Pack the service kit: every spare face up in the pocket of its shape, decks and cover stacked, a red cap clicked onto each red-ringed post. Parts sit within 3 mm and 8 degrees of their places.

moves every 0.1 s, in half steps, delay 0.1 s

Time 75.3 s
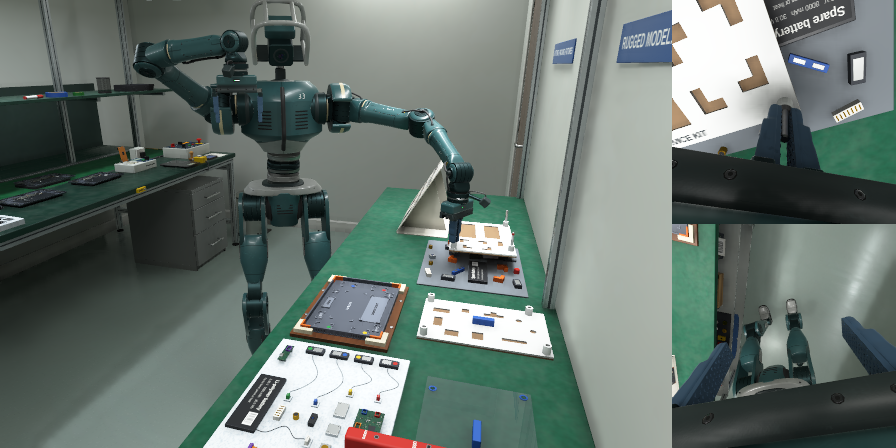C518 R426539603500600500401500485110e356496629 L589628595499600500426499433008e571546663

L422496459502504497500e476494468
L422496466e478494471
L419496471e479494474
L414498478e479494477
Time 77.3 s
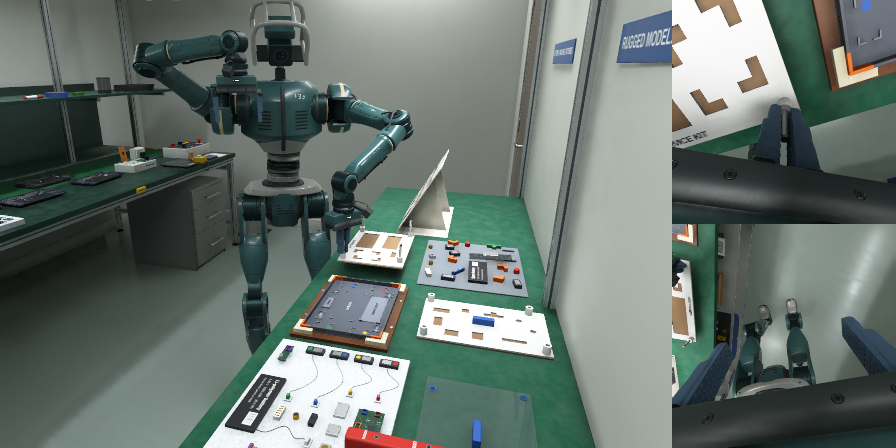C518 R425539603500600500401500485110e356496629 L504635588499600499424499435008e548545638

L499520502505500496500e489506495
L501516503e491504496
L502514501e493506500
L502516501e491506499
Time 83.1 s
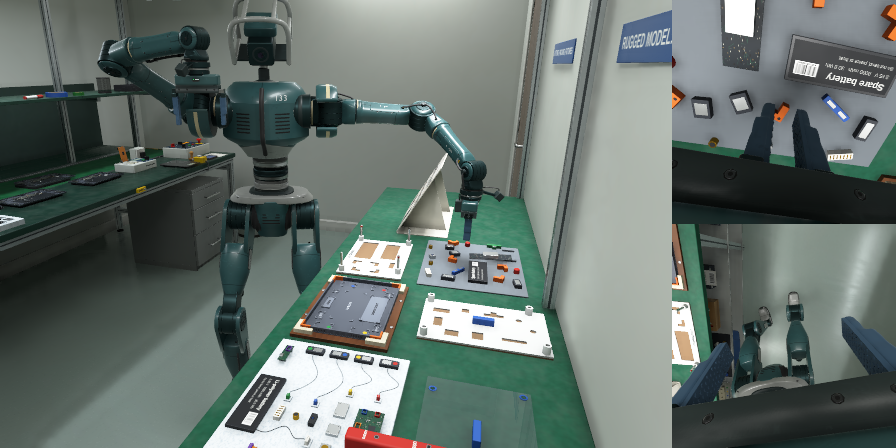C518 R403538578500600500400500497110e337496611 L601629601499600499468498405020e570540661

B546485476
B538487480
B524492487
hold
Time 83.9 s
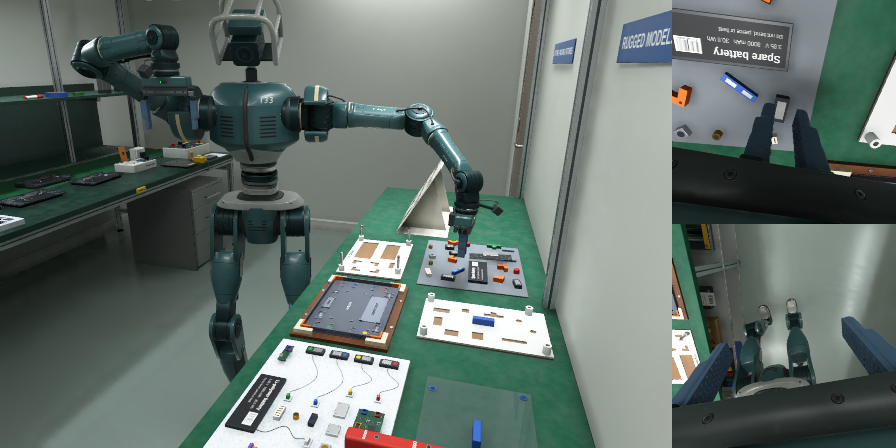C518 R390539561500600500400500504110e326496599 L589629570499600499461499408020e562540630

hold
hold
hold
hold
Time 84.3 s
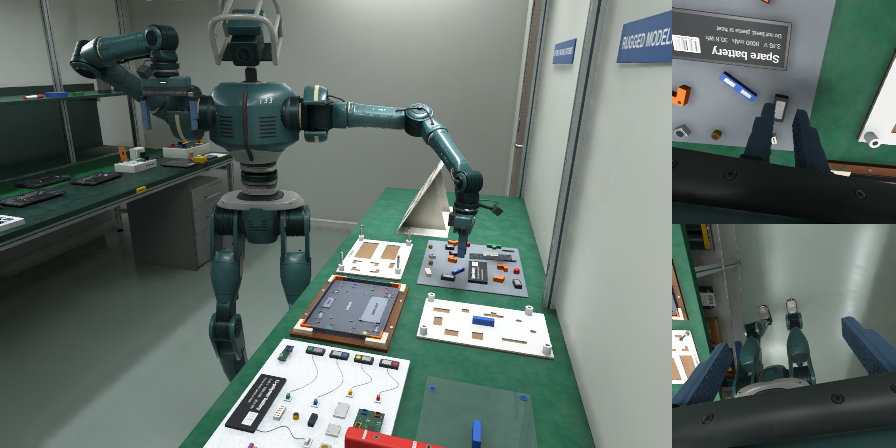C518 R390539561500600500400500504110e326496599 L589629570499600499461499408020e562540630

L511502512499498497524
L525506528499498494500
L541512548498496492500
L555516562496494488500
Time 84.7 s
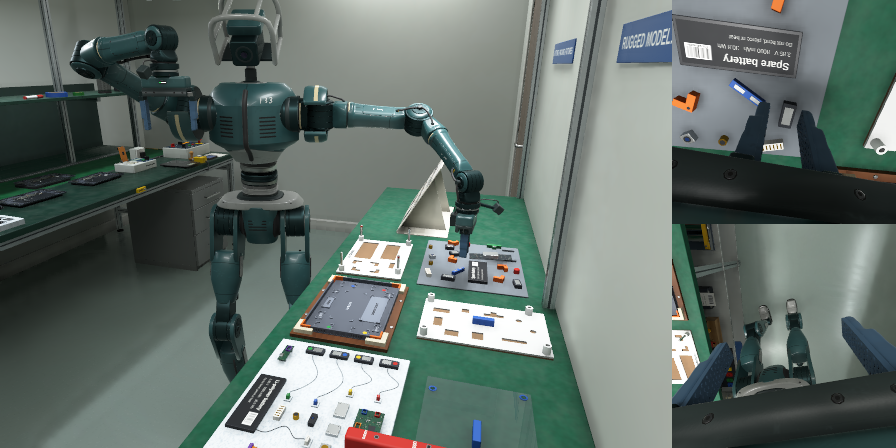C518 R390539560500600500400500504110e326496598 L593630574502600499462499407034e563540632

L568518575495492485500
L574518584494490484500
L576518585494492484500
L576520585494492484500
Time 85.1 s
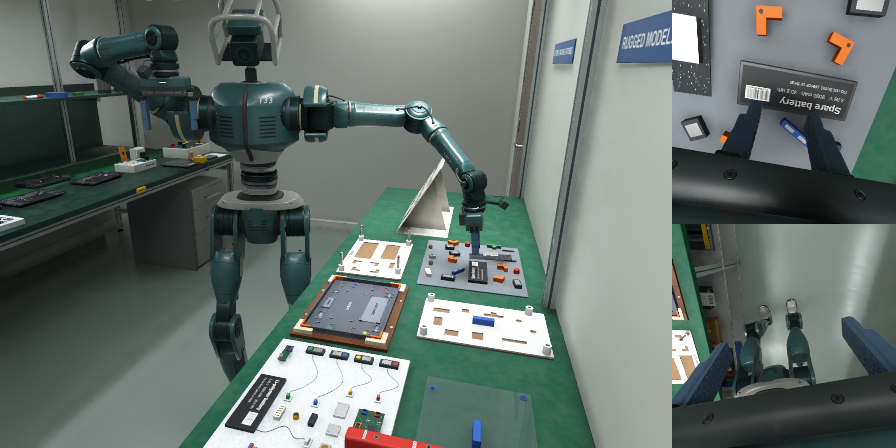C518 R390539560500600500400500504110e326496598 L608634591513599495468500405044e563539642

L569520581495492485500
L562518574496494488500
L550516559497496493500
L539514547499496494500
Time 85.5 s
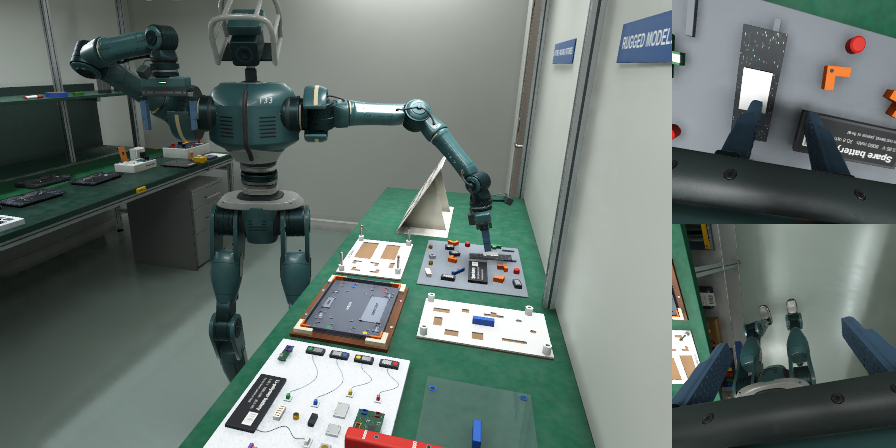C518 R390539560500600500400500504110e326496599 L622639608523597493473499404044e563538647

L525518528
L511520512
L503512502
hold
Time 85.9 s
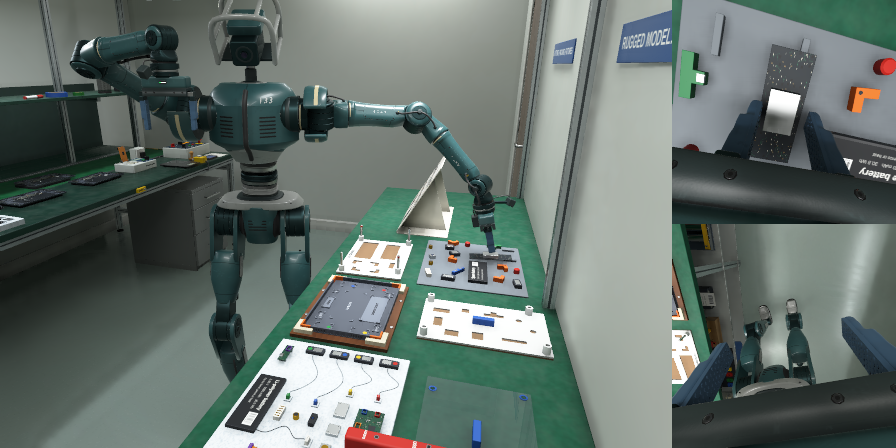C518 R390539560500600500400500504110e326496599 L627642613525597493475499403044e563539644

hold
hold
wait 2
L502506501
L503510502
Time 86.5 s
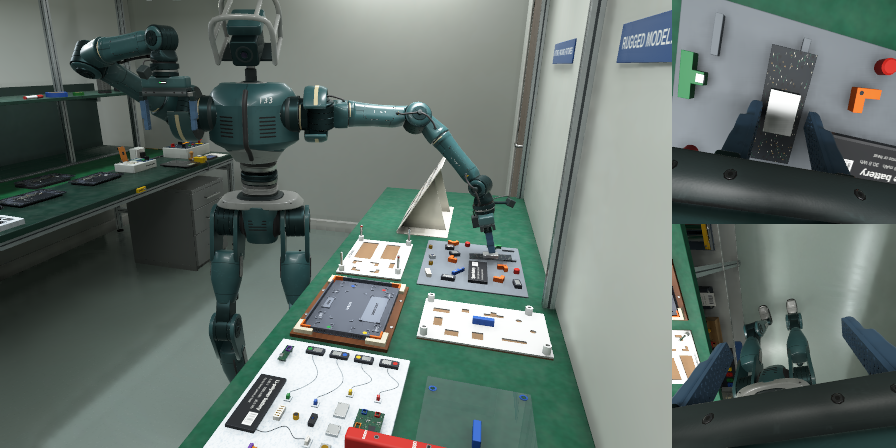C518 R390539560500600500400500504110e326496599 L627642613525597493475499403044e563540643

L502516501
L501520503
L502518501
L500512500
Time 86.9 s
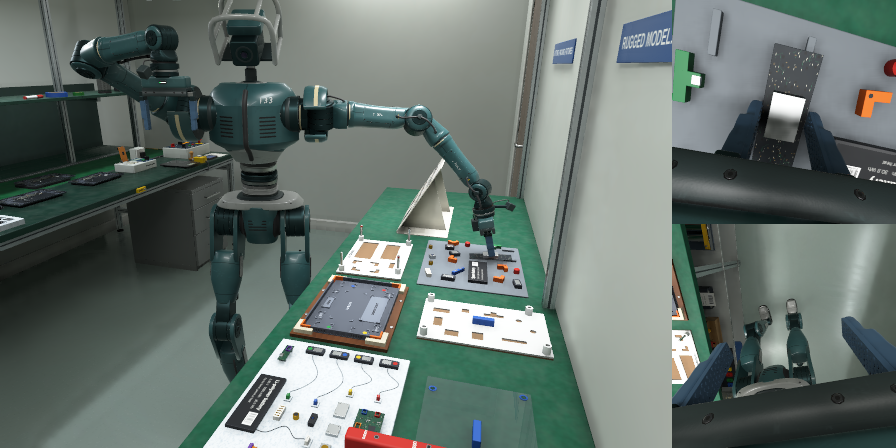C518 R390539560500600500400500504110e326496599 L627646614525597493475499403044e563541639

L500506500
hold
hold
L500500500501500498460
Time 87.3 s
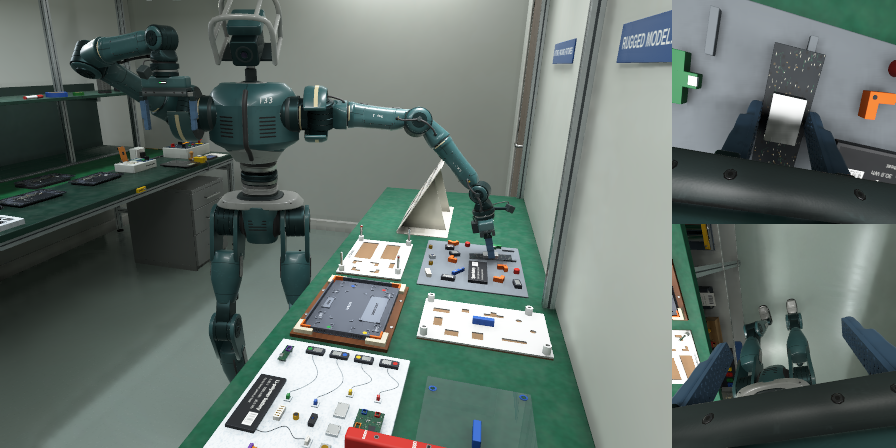C518 R390539560500600500400500504110e326496599 L627647614525596493475499403044e563542637

L498502499500500500460
L498502499500500500461
hold
hold
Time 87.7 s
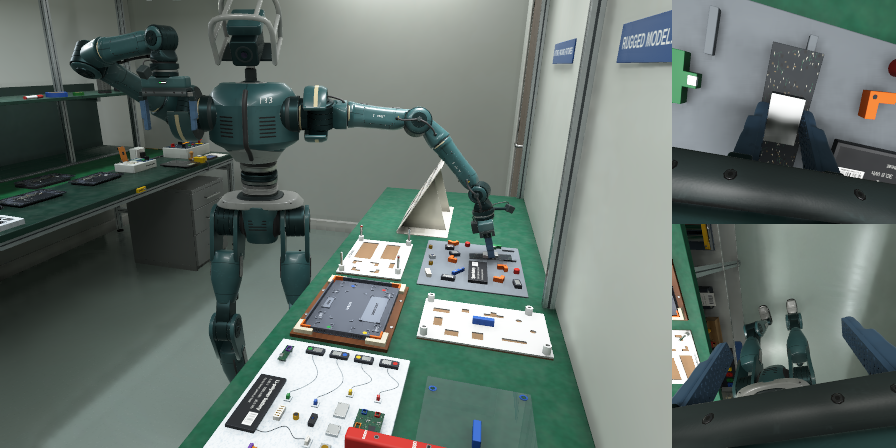C518 R390539560500600500400500504110e326496599 L627647614526596493475500403031e563542637

hold
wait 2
L497482501
L492464502499504502500
Re500500500 L470456507501516503500e501468572
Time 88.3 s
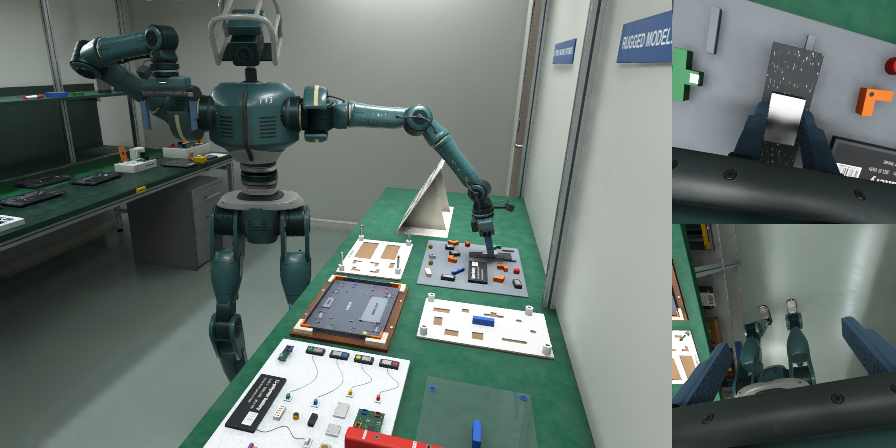C518 R390539560500600500400500504110e326496599 L626645614525596493474500403031e563541639

L447454508505530503500e493456577
L424448510507544504500e488450585
L400446511507556507500e481444585
L387452517507564507500e475446579
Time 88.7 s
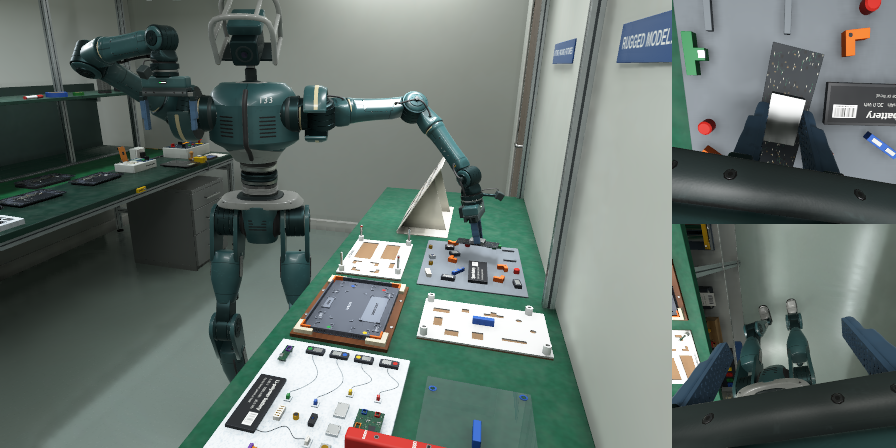C518 R390539560500600500400500504110e326496598 L613634616521597491450502413031e562532657

L379464517505568508500e472452570
L375478519503568509500e471462560
L373488520503570507500e473468549
L371494519501572506500e475470539
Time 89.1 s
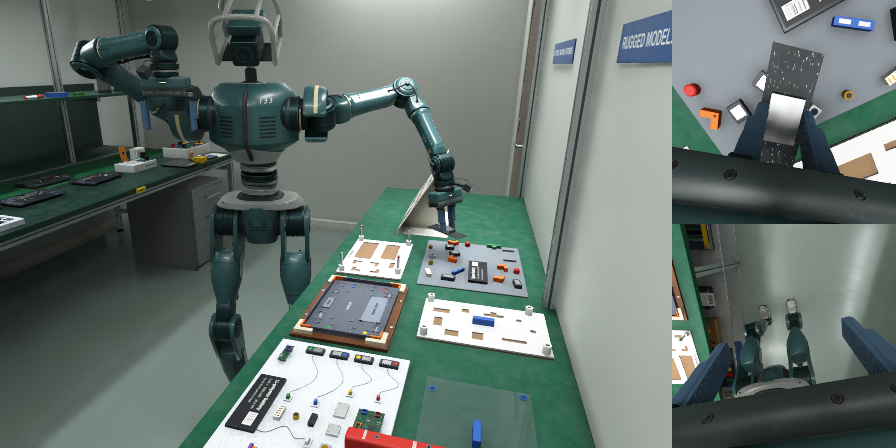C518 R390539560500600500400500504110e326496598 L587627619511598486414502449031e556521672

L368500519498572506500e478476531
L370504521497570505500e480480527
L373504520494570506500e484482518
L391522518494558506500e499498502
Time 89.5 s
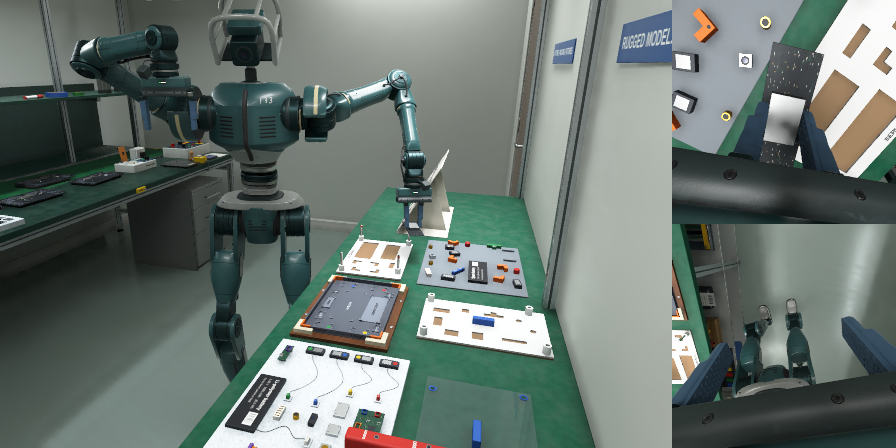C518 R390539560500600500400500504110e326496598 L559626623500598482400500501031e551515680

L420550513496542502500e517526485
L453566506496524502500e525546480
L482568502499510502500
L496556502
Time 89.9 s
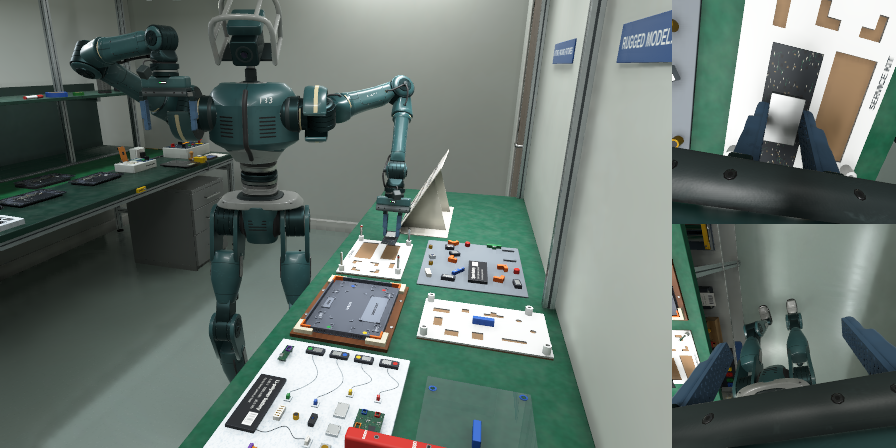C518 R390539560500600500400500504110e326496598 L544637625493598479404499528031e553520678

L502538501
L502520501
hold
hold
